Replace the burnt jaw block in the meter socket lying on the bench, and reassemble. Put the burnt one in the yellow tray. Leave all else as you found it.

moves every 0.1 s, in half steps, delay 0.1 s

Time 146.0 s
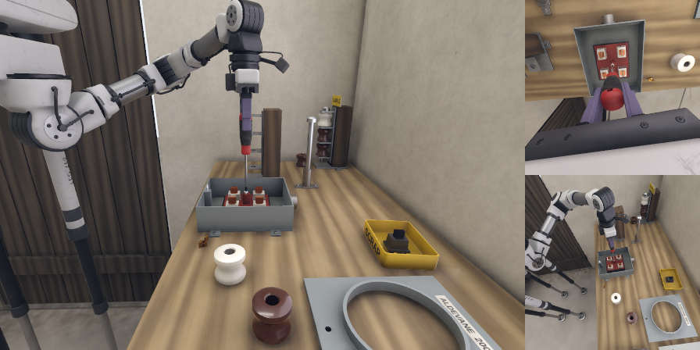C519 R491524409500600500508500400031e427491468

R500506500499608502500e502504501
R502506501498608501500e498498499
R500504500498610501500e500502500
R501504498500610500500e500500500
R501504498500610500500e506510502
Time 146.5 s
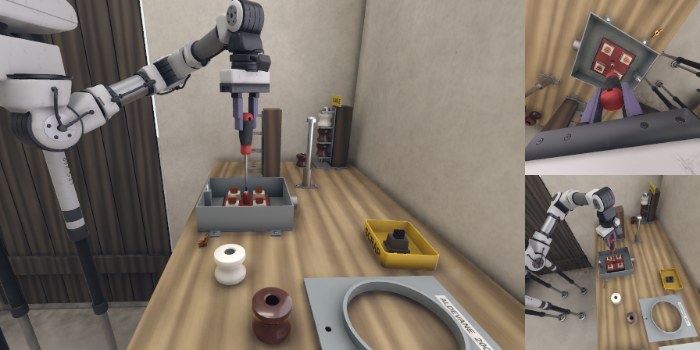C519 R491524409500600500420500440031e427491468

R500504500498610501500e499502502
R500504500498610501500e499504502
R501504498498608499500e498496499
R501504498500608500500e502504501
R501504498499610502500e498496499
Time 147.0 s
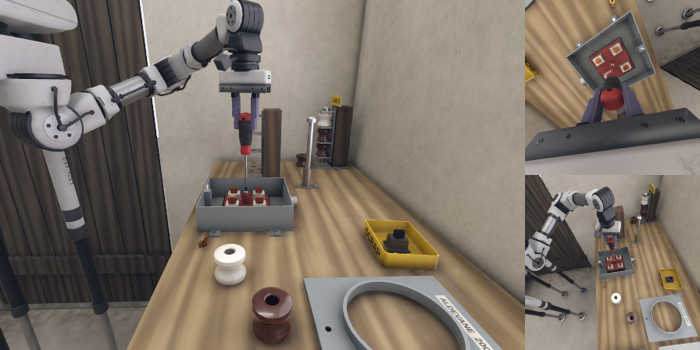C519 R491524409500600500406500535031e427491468

R500504500498610501500e499504502
R500504500498608501500e495498503
R500504500498610499500e502506501
R499504498500610500500e502504501
R501504498500610500500e502504501
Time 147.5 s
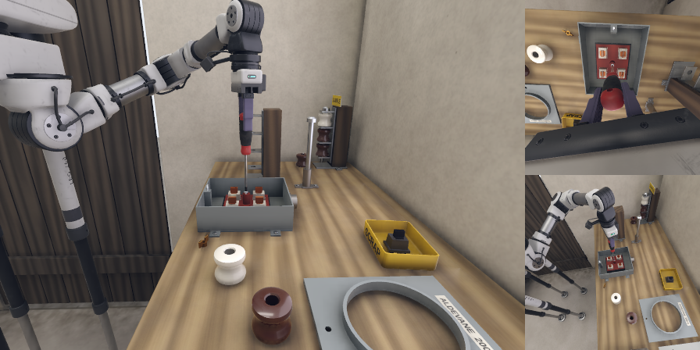C519 R491524409500600500480500598031e427491468

R500504500499608502500
R500504500498602501500
R500504500499566502500
hold
R500504500500504500500
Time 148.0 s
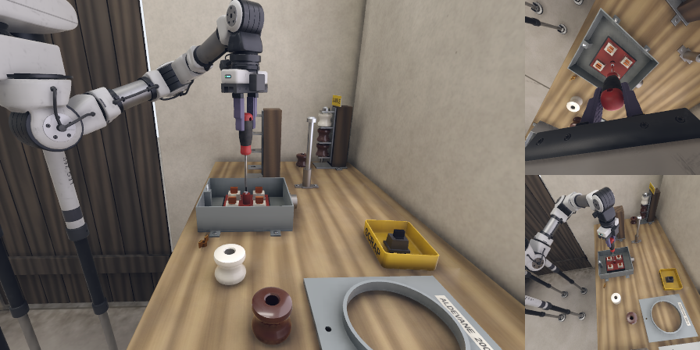C519 R491524409500600500562500579031e430496468

hold
R500502500
R500496500
R500488500500492500500
R500488500500456500500e488474498
R500494500500416500500
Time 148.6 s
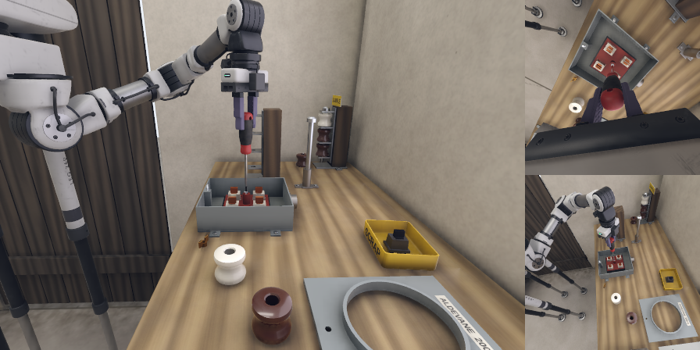C519 R491523409500600500561500579031e430495468

R499498502500396500500
R500500500500392500500
R500500500500392500500
R500500500502392501500
R500498500502394501500e489476495
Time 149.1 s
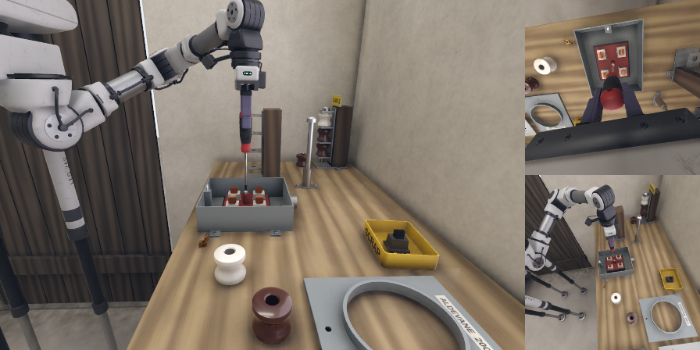C519 R491523409500600500476500597031e425486467

R500498500502394499500e494490498
R500500500501392498500e499502502
R500500500500392500500e498498499
R500500500500392500500e498498499
R499498502500392500500e502504501
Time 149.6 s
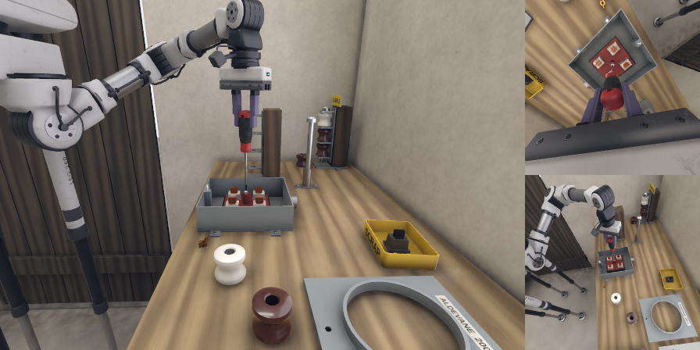C519 R491523409500600500405500533031e423482466

R499498502500392500500e499502502
R500500500502392501500e500500500
R500500500502392501500e499496498
R500500500501392498500e501506502
R500500500501392498500e498496499
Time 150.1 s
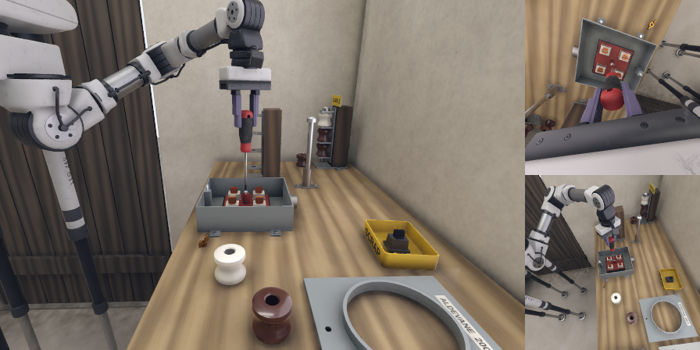C519 R491523409499600500422500438031e423482466

R500500500500394500500e500500500
R498498499502392501500e500500500
R498500499502392501500e502504501
R500500500500392500500e499494498
R500500500500392500500e500498500
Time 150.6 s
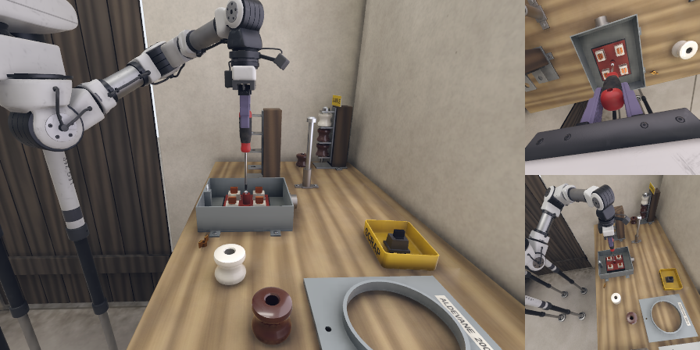C519 R491523409500600501510501401031e423483466

R500498500502392501500e504504501
R500500500502400501500e502504501
R500500500500438500500
R500498500500476500500
R500498500
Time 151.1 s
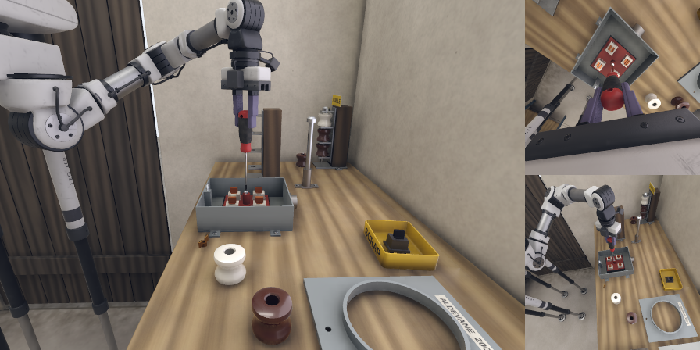C519 R491523409500600500582500443031e423482466

hold
hold
R500502500
R500506500
R500512500
R500514500500508500500
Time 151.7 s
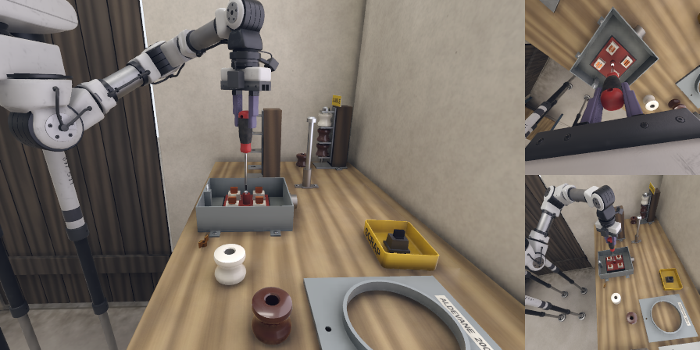C519 R491523409500600500584501445031e423482466

R500510500500544500500
R500508500500584500500
R502508501498604499500
R502506501498610501500
R502506501498610499500e510522503
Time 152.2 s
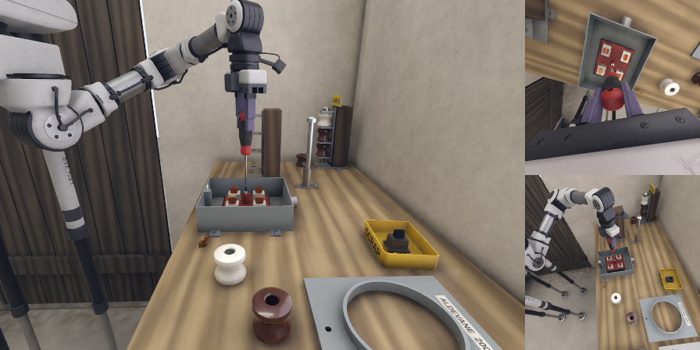C519 R491524409500600501555501416031e426488468

R502506499498610499500
R501506498498610499500e501508502
R502506499498610499500e499502502
R500506500498608499500e498498501
R502506499498608499500e499504502
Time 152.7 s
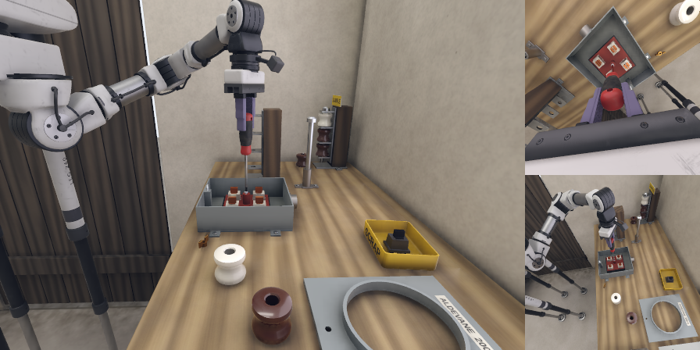C519 R491524409500600500450500414031e427491468

R502506499498610499500e500500500
R502506499498610499500e500500500
R501506498498610499500e503512503
R501506498498610499500e501508502
R501506498498610499500e499504502
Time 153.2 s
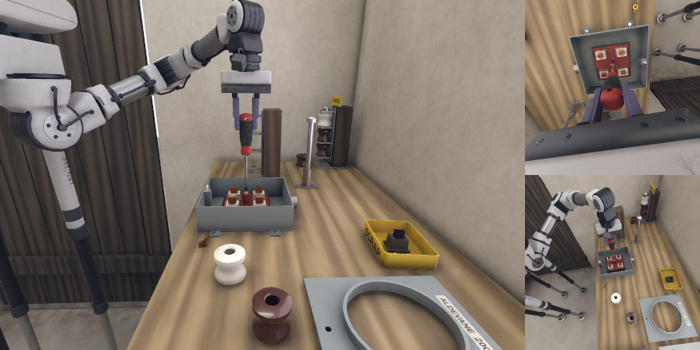C519 R491524409500600501400500496031e428491468

R501506498498608501500e498498501
R501506498498610501500
R501506498498610499500e499504502
R500506500498610499500e498502501
R500506500498608499500e496496501
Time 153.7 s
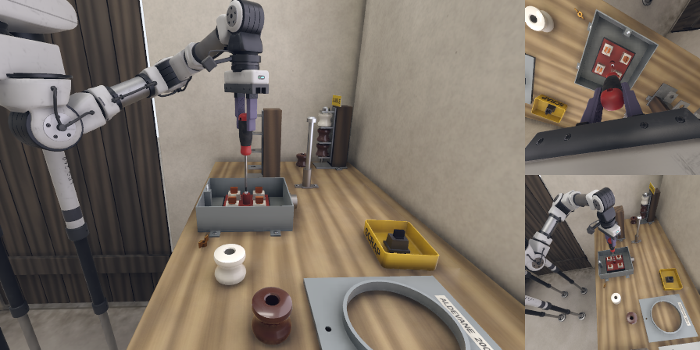C519 R491524409500600501443499582031e428492468

R501506498499610502500e502504501
R501506498499610502500
R500506500498610499500e503512503
R500506500498602501500e499504502
R500506500498564499500
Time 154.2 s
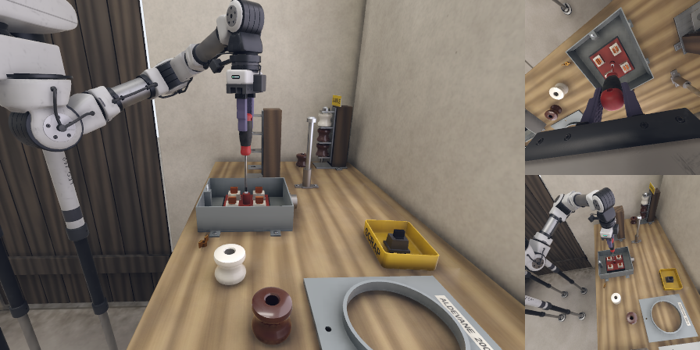C519 R491524409500600501539500592031e429493468

R501506498500526500500
hold
hold
R500496500
R500488500500492500500
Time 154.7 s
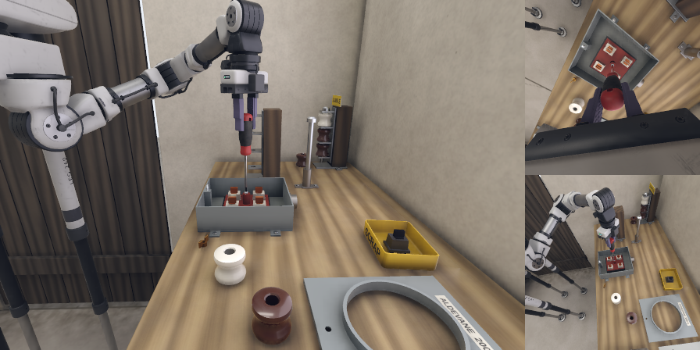C519 R491524409500600501563500577031e429494468

R500488500500456500500
R500494500500416500500
R500498500500396500500
R500500500500392500500e477456493
R500500500500392500500
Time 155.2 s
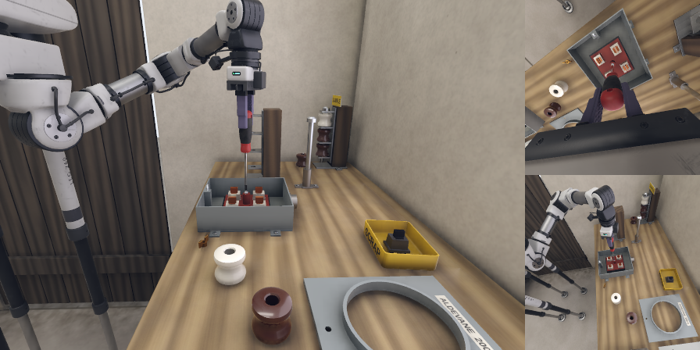C519 R491523409500600500516500599031e426488467

R500498500500392500500e491480495
R500500500502392501500e497490497
R500500500502394501500e500500500
R500500500500394500500e500500500
R500500500501392498500e501504502
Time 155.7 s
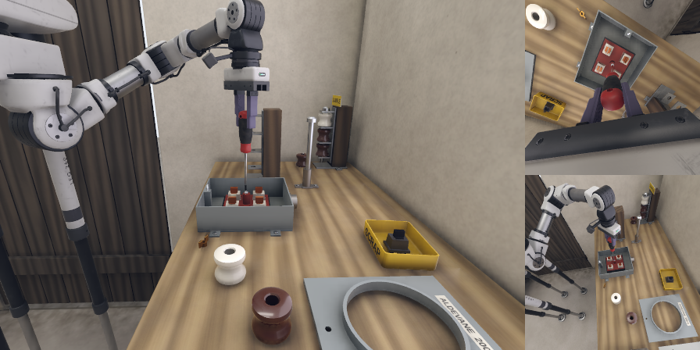C519 R491523409499600500426499567031e424482466

R500498500502392499500e498496499
R500500500500392500500e498498499
R500500500500392500500e502506501
R499500502500392500500e502502501
R500498500502392501500e500498500
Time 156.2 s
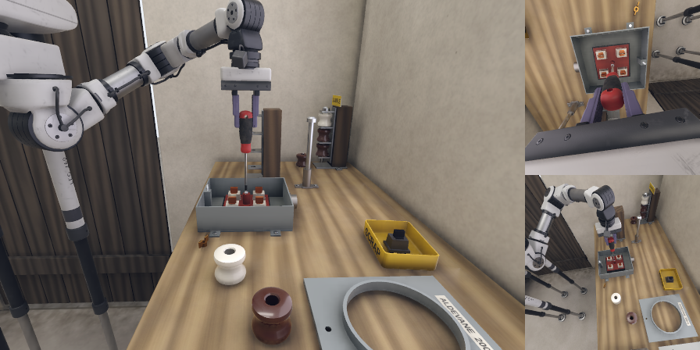C519 R491523409500600500404500473031e423483466

R500498500502392501500e499494498
R500500500500392500500e502506501
R500500500501392498500e498500501
R500500500502392499500e500500500
R500500500502392501500e500498500
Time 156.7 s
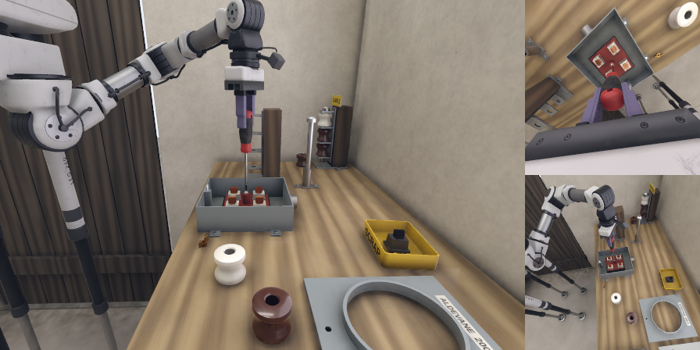C519 R491523409500600500471500404031e423483466

R500500500500392500500e502504501
R500500500500392500500e498496499
R500500500500394500500e498498499
R500498500502400501500e500500500
R500498500502436501500
